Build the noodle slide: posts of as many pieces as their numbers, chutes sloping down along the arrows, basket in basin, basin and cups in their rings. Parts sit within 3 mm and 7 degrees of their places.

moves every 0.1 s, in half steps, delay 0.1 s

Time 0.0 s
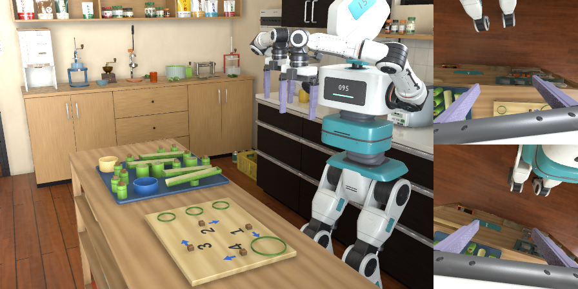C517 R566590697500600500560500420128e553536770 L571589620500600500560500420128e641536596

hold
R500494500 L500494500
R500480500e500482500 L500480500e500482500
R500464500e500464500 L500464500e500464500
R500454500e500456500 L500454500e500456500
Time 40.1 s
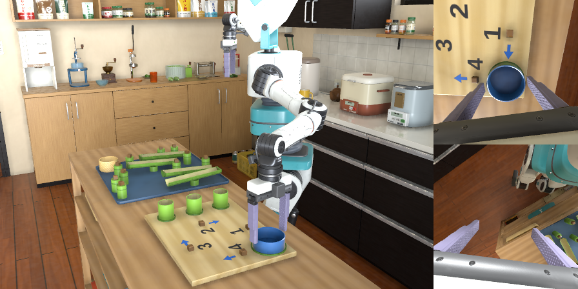C517 R517575793500600500476500403128e569531842 L536651521500600500580500560103e577580584

L446468500500476500500
L450494501500480500500
L470502501
hold
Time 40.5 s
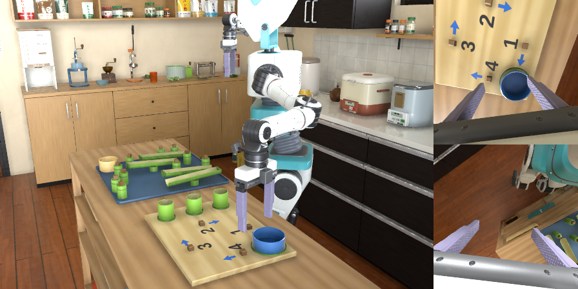C517 R517575793500600500476500403128e569531842 L526643521500600500569500573095e571577581

L500500500502500501500
hold
L498500499500500500500
hold
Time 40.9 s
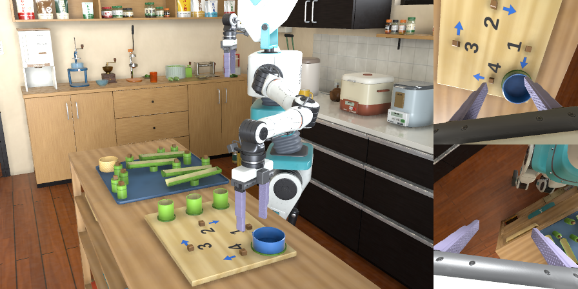C517 R517575793500600500476500403128e569531842 L524643521500600501568500574089e570577581

hold
hold
B499500498
B499500493
B500500485
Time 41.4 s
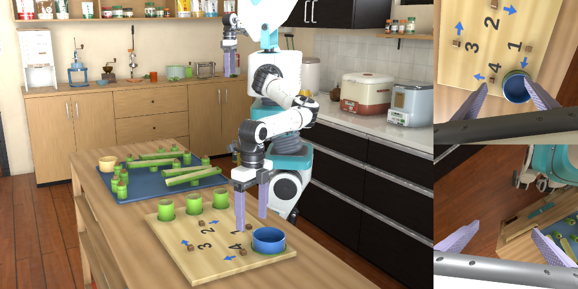C517 R517575793500600500476500403128e570531842 L524643521500600500568500573089e570577581

B500500476
L496500502 B500500468
R502500501 B500500461
B500500454
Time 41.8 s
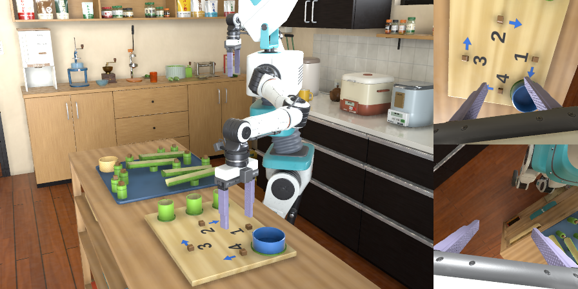C517 R523575797500600500469500405128e579531842 L511643525500600500573500569089e561577582

B500500448
B500500442
L499500502 B500500436
B500500431
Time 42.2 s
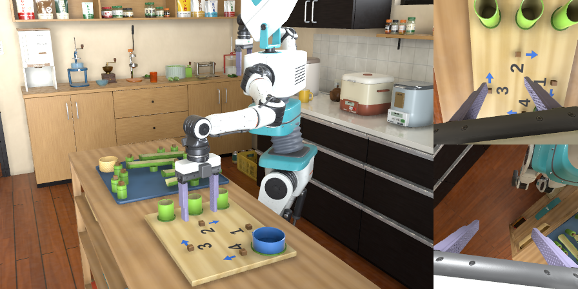C517 R538575804500600500455500411128e600531839 L483643538500600500583500556089e541577585

R502500501 B500500428
B500500425
B500500422
B500500420
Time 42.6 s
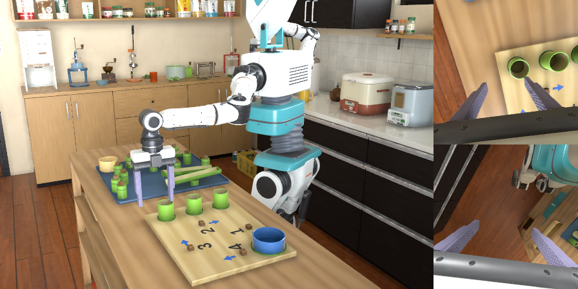C517 R563575810500600500434500425128e636532827 L442643566500600500594500534089e507577600

B500500419
B500500419
B500500420
B500500421
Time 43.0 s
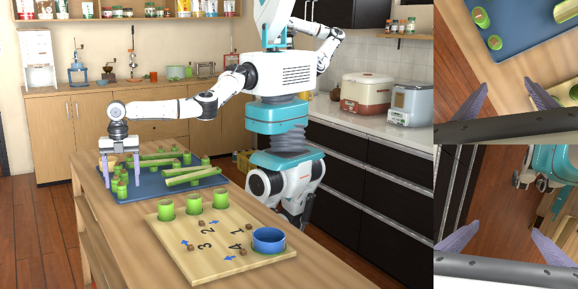C517 R585575810500600500419500441128e657532813 L414643599500600500599500512089e487577614

B500500424
B500500427
B500500431
B500500435
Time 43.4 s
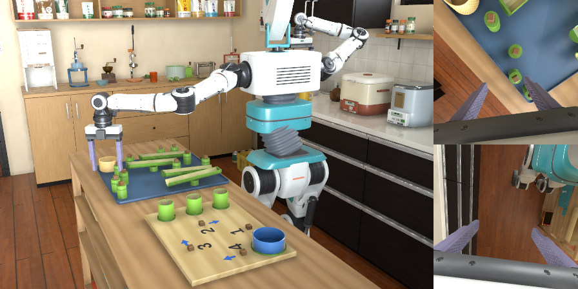C517 R609575804500600500407500462128e679532791 L393643639500600500599500489089e467577637

B500500441
B500500447
R498500499 B500500454
B500500460
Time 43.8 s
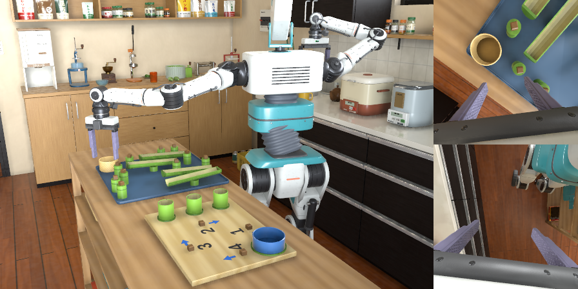C517 R626575796500600500402500480128e692532770 L383643674500600500595500470089e456577658

L500500497 B500500467
R499500502 B500500475
B500500484
L500500497 B500500492
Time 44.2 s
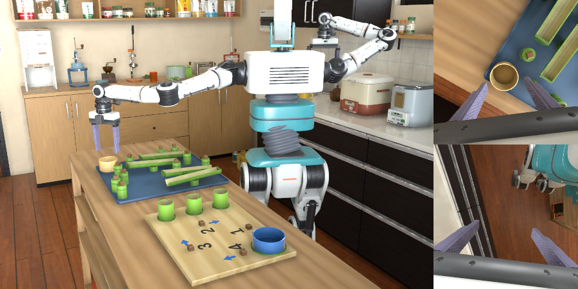C517 R635575790500600500400500491128e698531756 L380643695500600500592500460089e451577672

hold
hold
hold
hold
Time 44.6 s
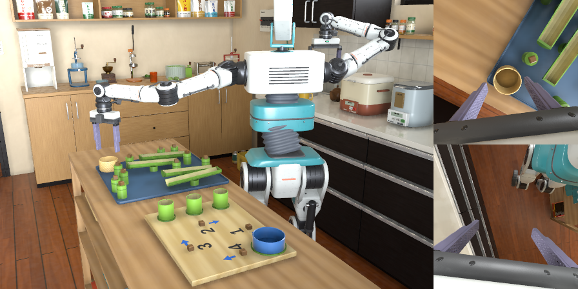C517 R635575790500600500400500492128e698531756 L380643697500600500591500459089e451577673

L500504490500498500500
L500512483
L501538488
L500560497
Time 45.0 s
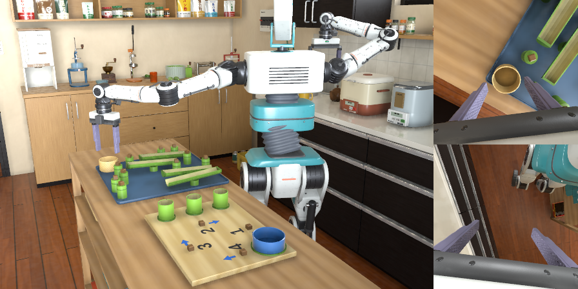C517 R635575790500600500400500492128e698531756 L380645694500600500592500460089e451578672

L500550500
L499528502500500500488
L500514500
L500506500
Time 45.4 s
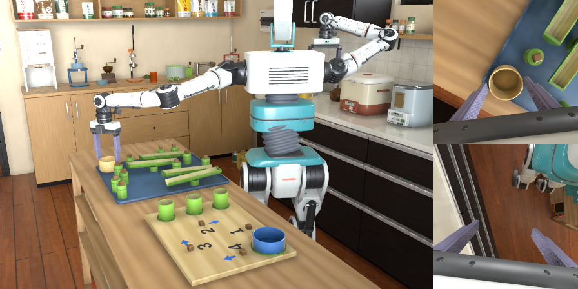C517 R635575790500600500400500492128e698531756 L380655694500600500592499460089e451580673

hold
hold
hold
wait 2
L500478500e501500498
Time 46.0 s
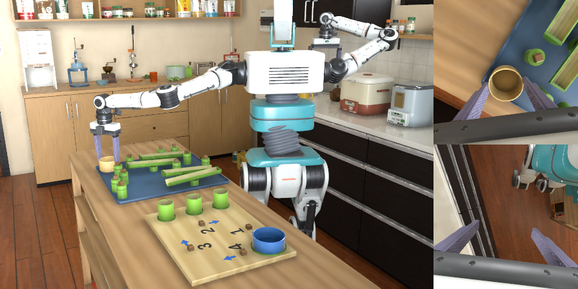C517 R635575790500600500400500492128e698531756 L380655694500600500592500460081e451580673

L500454500
L504438495500506500500
L507432487500512500500
L510436475500518500500
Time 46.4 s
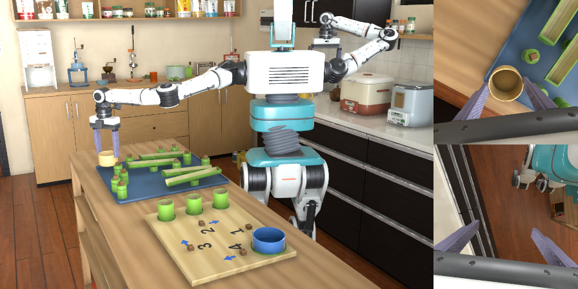C517 R635575790500600500400500492128e698531756 L380647694500600500591500458081e452578672

L515448466500524500500e511484478
L515464466500522500500
L511480471498514499500
L506492485
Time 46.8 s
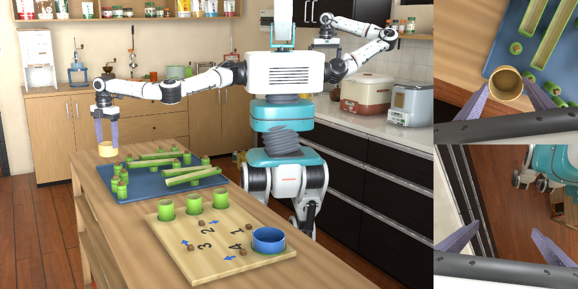C517 R635575790500600500400500492128e698532756 L383635687500600500583500445081e455574667

hold
L500500500
hold
hold
B500500504
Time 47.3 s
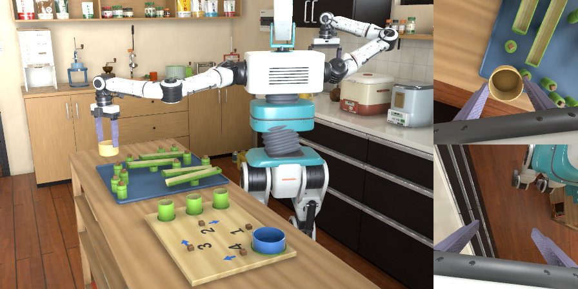C517 R635575790500600500400500492128e698531756 L384634685500600499582499443081e455573666

B500500511
B500500520
L500500497 B500500528
B500500535
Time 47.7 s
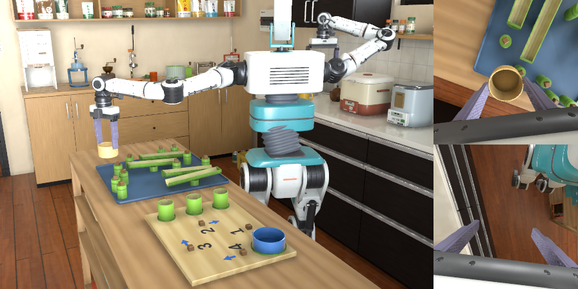C517 R631575793500600500401500486128e695531763 L385634675500600499585499448081e458573659

R499500502 L501500498 B500500542
B500500549
B500500555
B500500561
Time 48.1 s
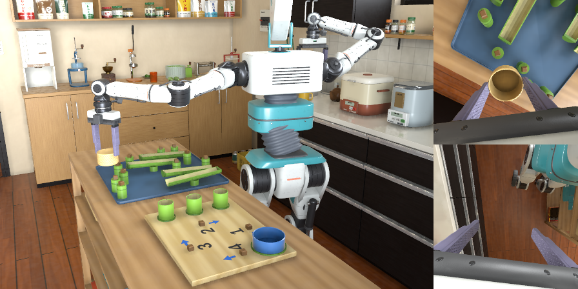C517 R618575801500600500404500472128e686531780 L393634647500600500592499461081e467573642

L500500497 B500500566
R498500499 B500500571
B500500574
B500500577
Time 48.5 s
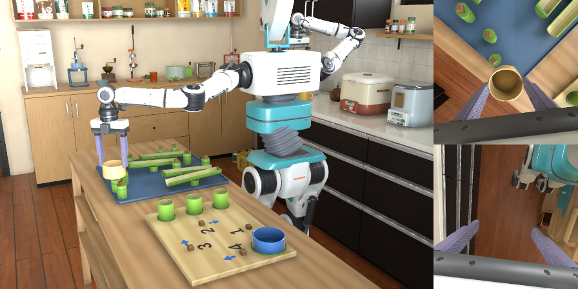C517 R600575807500600500411500454128e673531797 L407634614501600500598499479081e479573626

B500500579
B500500580
B500500581
B500500581
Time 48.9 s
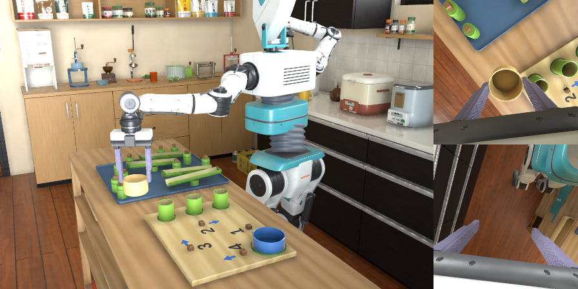C517 R572575810500600500427500432128e642531823 L440634572501600500600499506081e509573601

B500500580
B500500578
B500500575
B500500571
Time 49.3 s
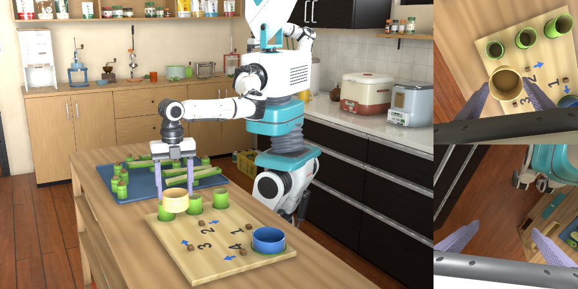C517 R550575807500600500443500418128e620531833 L473634546501600500596499527081e530573591

B500500567
B500500563
B500500557
B500500551
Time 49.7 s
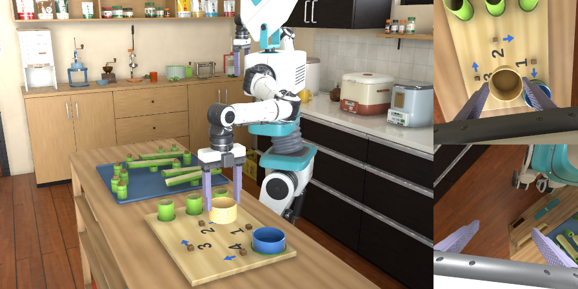C517 R531575801500600500461500408128e593531840 L508634529500600500589500546081e556573585

L499500502 B500500544
B500500538
R502500501 B500500530
B500500522
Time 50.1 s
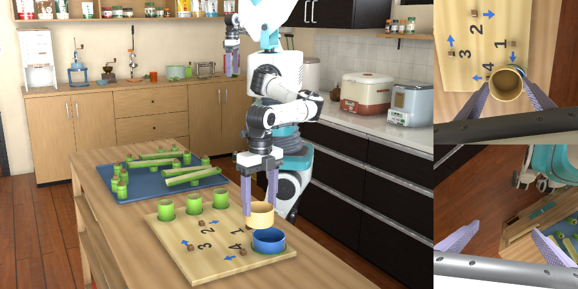C517 R519575794500600500474500404128e574531842 L532634522500600500582500558081e573573583

L497500500 B500500514
R500500503 B500500507
L497498500
R500500500
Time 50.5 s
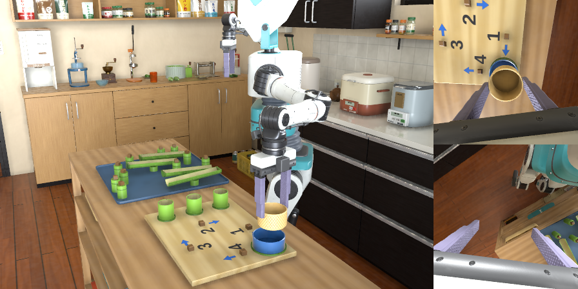C517 R517575792500600500477500403128e568531842 L539634521501600500580499561081e579573583

hold
hold
L494504501500502500500
L489510502
L489530502
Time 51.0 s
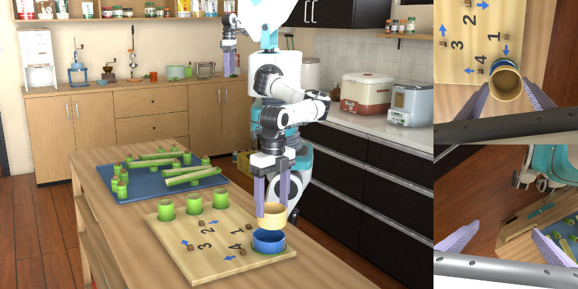C517 R517575792500600500477500403128e568531842 L538634521501600500580499560081e579573583

L497548500
L500542500
L500530500
L500532500
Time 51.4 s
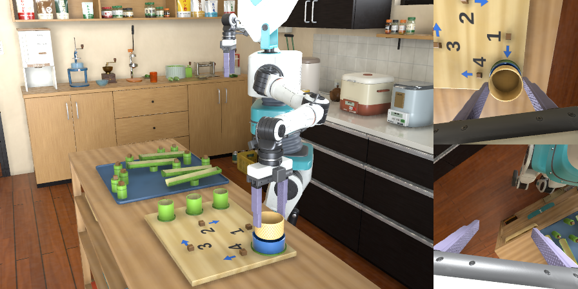C517 R517575792500600500477500403128e568532842 L536642521501600500580499560081e578575583

L500540500e496522502
L500536500
L500524500
L502512501
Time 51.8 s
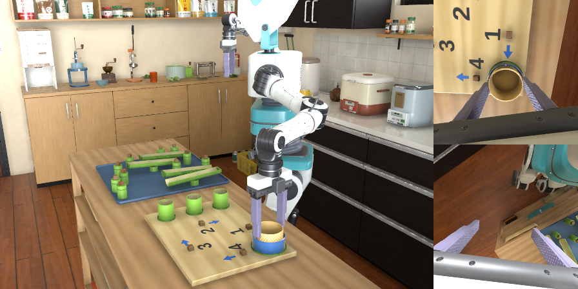C517 R517575792500600500477500403128e568532842 L536650521501600500580499560081e578579584

hold
hold
hold
L500502500500500500510
L500500500
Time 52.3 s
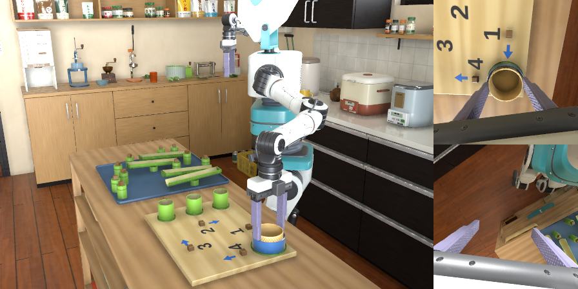C517 R517575792500600500477500403128e568532842 L536651521501600500580499560081e578579584

hold
hold
hold
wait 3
L500470500
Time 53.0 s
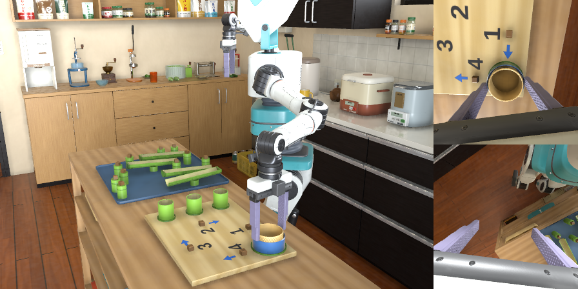C517 R517575792500600500477500403128e568532842 L536651521501600500580499560091e578579584

L495440504
L471436526500494500500e506482499
L445448549500488500500e503492500
L430466563500486500500e498500499
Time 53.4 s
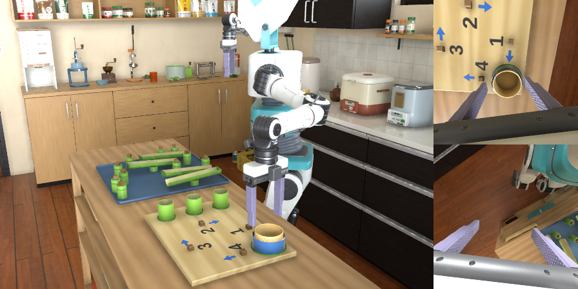C517 R517575792500600500477500403128e568531842 L532640525500600500578500562091e579576583

L426478572500486500500e492504497
L428484576502486501500e486508495
L428488579502486501500
L430490580502486501500e484488491
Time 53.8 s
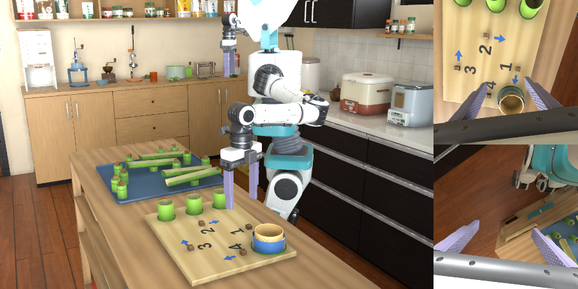C517 R517575792500600500477500403128e568531842 L516635541500600499571500570091e578576583

L433492582502486501500e481478489
L437494588503486500500e474486488
L438494589503486500500e471494489
L443496589502486501500e470502491
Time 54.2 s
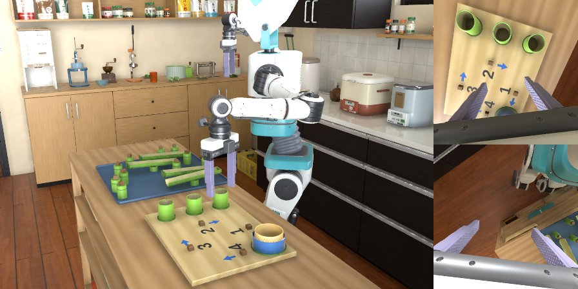C517 R517575792500600500477500403128e568531842 L501633560501600500563500578091e574574581

L446498592502486501500e465500490
L450498593502486501500e458496490
L455500596500486500500e458494490
L459500598502486501500e453492490
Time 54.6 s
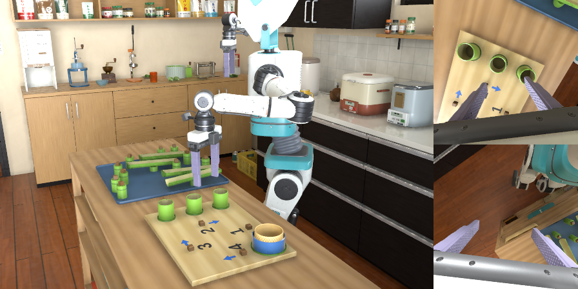C517 R517575792500600500477500403128e568531842 L490633580501600500555500584091e565573579

L463500599502486501500e447490491
L469502601502486501500e442492495
L473502602502486501460e438490497
L475502603502486501460
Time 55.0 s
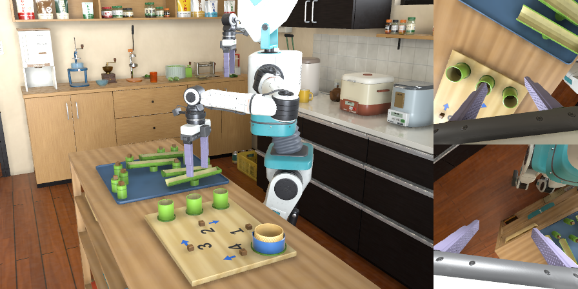C517 R517575792500600500477500403128e568531842 L482633602500600499545500589091e554571577

L481504605502486501460
L486504605502486501467
L490506606503486500500
L496508605503486500500
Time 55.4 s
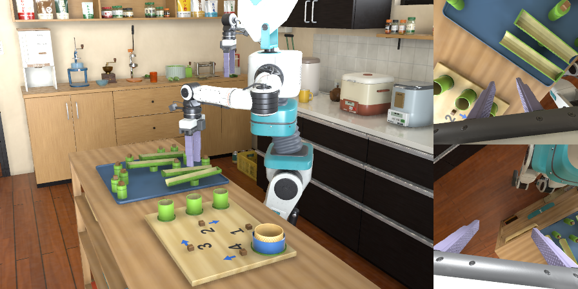C517 R517575792500600500477500403128e568531842 L478634626500600500536500593051e537566577

L500508606500486500500
L503508606500486500500
L506508605502486501500
L511510604502484501500e407478554
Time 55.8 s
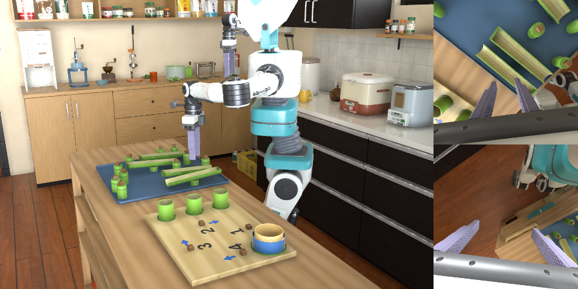C517 R517575792500600500477500403128e568531842 L478636649501600499526501597043e516561583

L514512604503484500500e406476568
L517512603503486500500
L519516603502486501500
L523520601502486501500
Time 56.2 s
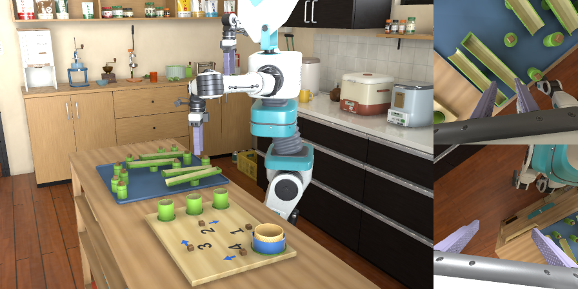C517 R517575792500600500477500403128e568532841 L482639675500600499514501599043e490557603

L525524592503486500500
L521528574503490500500
L515528548500494500500
L508518523
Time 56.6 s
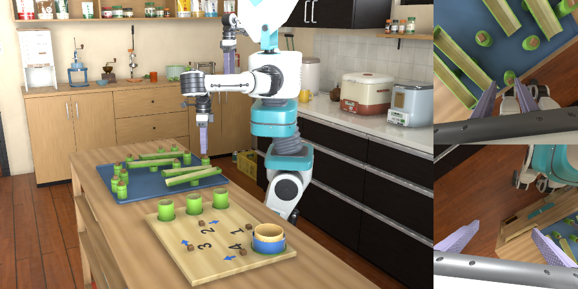C517 R517575792500600500477500403128e568532841 L486644691500600499507500600043e480558617

hold
L498500499503500500500
hold
hold
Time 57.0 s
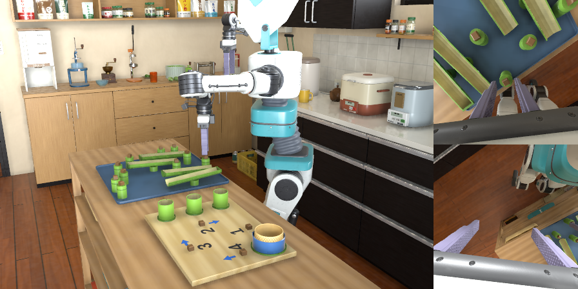C517 R517575792500600500477500403128e568532841 L487646692501600500506500600043e478560620

hold
hold
L499500502
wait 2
L498500499
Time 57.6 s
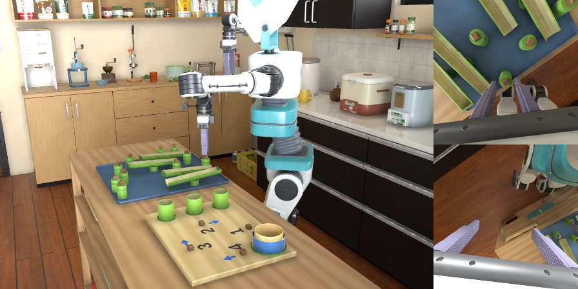C517 R517575792500600500477500403128e568532841 L487646693501600500506500600043e478560620

hold
hold
L502538501
Re499500502 L504572501e492532514
L503562500
